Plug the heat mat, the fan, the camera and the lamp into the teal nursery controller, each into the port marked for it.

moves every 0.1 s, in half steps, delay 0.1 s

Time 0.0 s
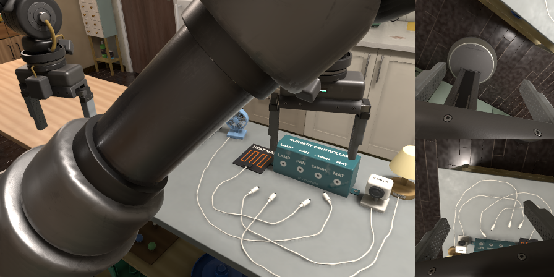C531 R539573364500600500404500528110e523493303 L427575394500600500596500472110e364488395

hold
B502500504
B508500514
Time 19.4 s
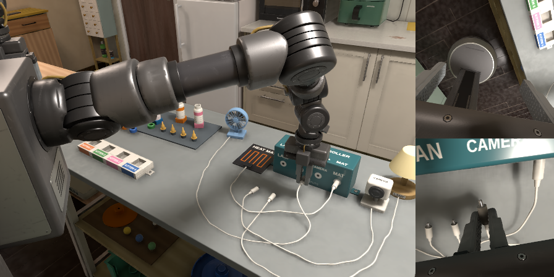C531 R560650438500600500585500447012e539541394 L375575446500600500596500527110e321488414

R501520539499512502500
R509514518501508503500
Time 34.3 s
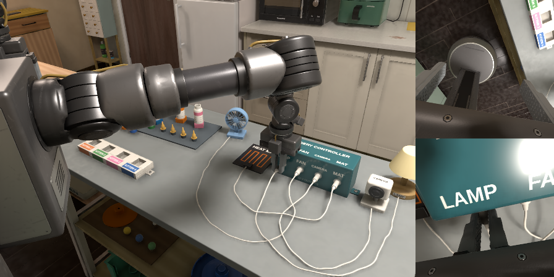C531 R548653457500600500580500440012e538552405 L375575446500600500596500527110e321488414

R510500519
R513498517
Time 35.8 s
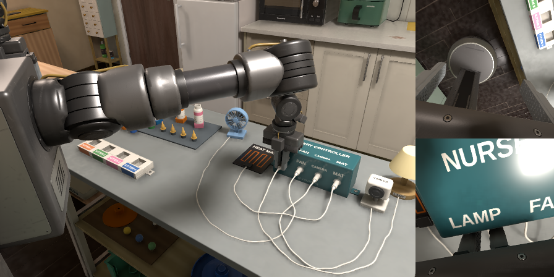C531 R551653460500600500580500440012e538554409 L375575446500600500596500527110e321488414

hold
hold
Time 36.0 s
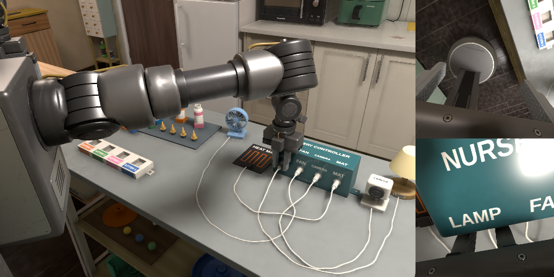C531 R551653460500600500580500440024e538554408 L375575446500600500596500527110e321488414

R498496499
R497480497
R493462491
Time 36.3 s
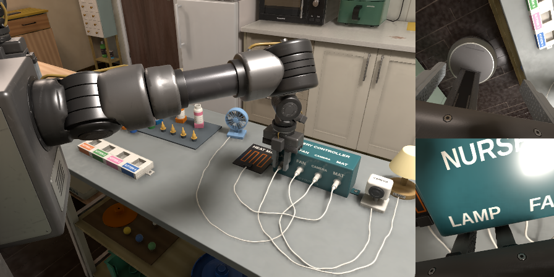C531 R550653460500600500580500440024e538554408 L375575446500600500596500527110e321488414

R480444472
R464436451500498500540
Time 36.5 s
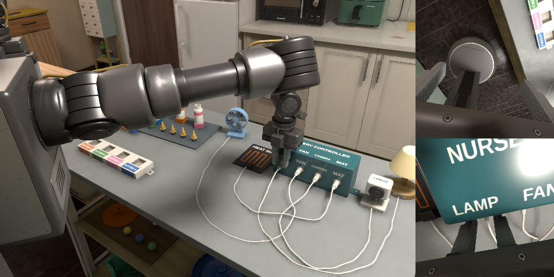C531 R550648459500600500580500440024e538552406 L375575446500600500596500527110e321488414

R449444433500500500540e506454430
R441458422500500500540
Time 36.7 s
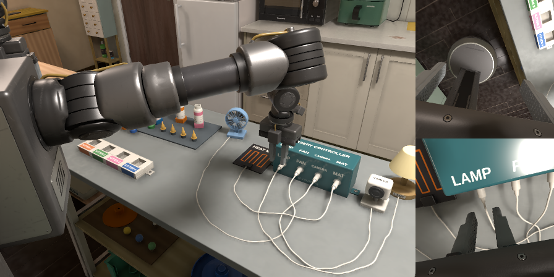C531 R546642454500600500580500440031e539547401 L375575446500600500596500527110e321488414

R438468417500500500539
R440470419
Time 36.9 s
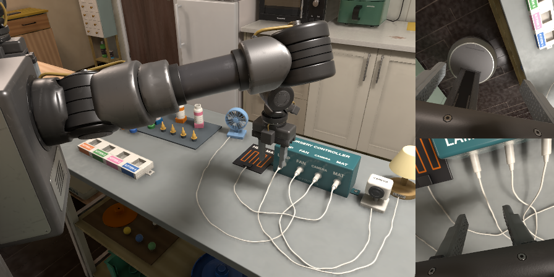C531 R539638445501600501580500440060e539542392 L375575446500600500596500527110e321488414

R448474433
R461482450
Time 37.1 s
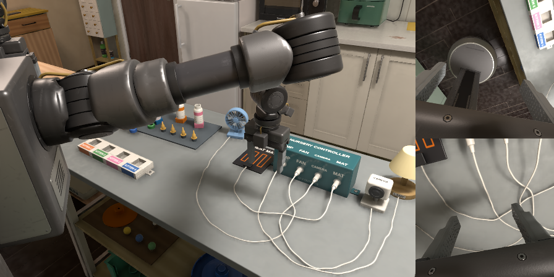C531 R533635437501600501580500440077e539538385 L375575446500600500596500527110e321488414

R478490471
hold
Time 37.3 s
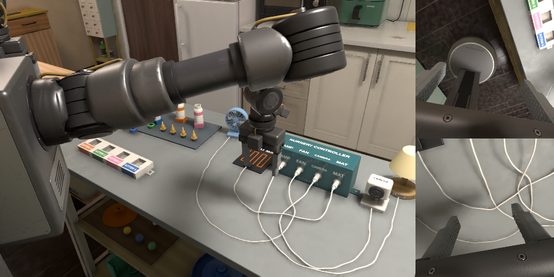C531 R530633433501600501580500440077e538535380 L375575446500600500596500527110e321488414

hold
hold
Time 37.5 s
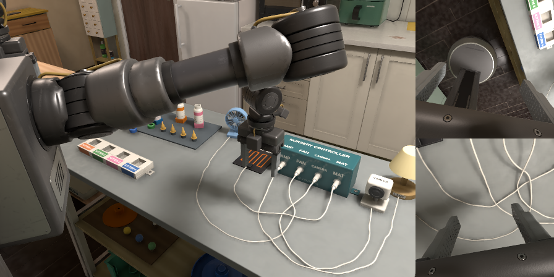C531 R530633432500600501580500440077e538534379 L375575446500600500596500527110e321488414

hold
hold
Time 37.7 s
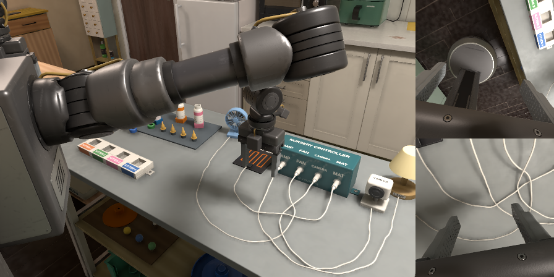C531 R530633432500600500580500440077e538534379 L375575446500600500596500527110e321488414

hold
hold
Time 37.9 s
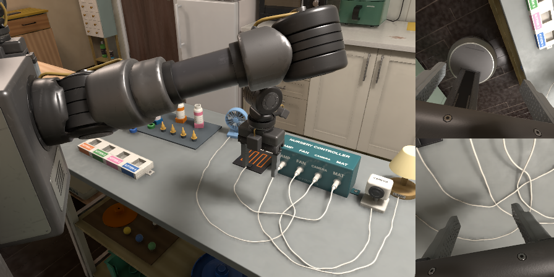C531 R530633432500600500580500440077e538534379 L375575446500600500596500527110e321488414

hold
hold
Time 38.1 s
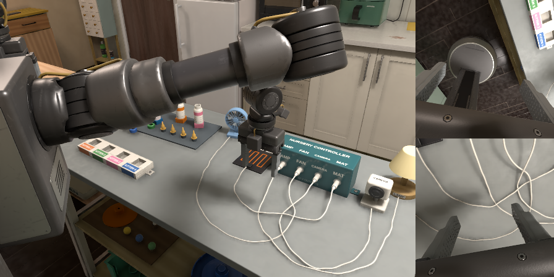C531 R530633432500600500580500440077e538534379 L375575446500600500596500527110e321488414

hold
hold
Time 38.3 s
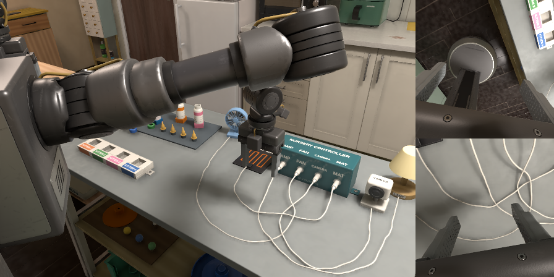C531 R530633432500600500580500440077e538534379 L375575446500600500596500527110e321488414

hold
hold
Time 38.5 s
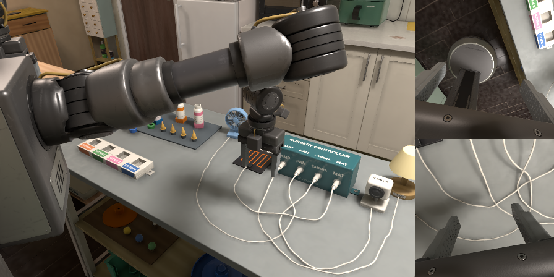C531 R530633432500600500580500440077e538534379 L375575446500600500596500527110e321488414

done
